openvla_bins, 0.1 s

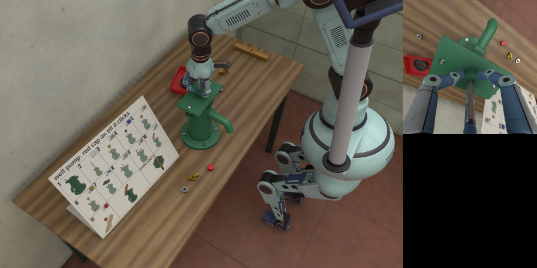R -1 -158 1255, 1 59 81, -54 68 -49, 30, tips 0 -20 146, 18 12 146, -22 14 146. Base. Camera 1897, 0 -60 -80

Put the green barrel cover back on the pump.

128 129 130 128 128 128 27 128 128 128 128 128 128 128 128 128 128 128 128
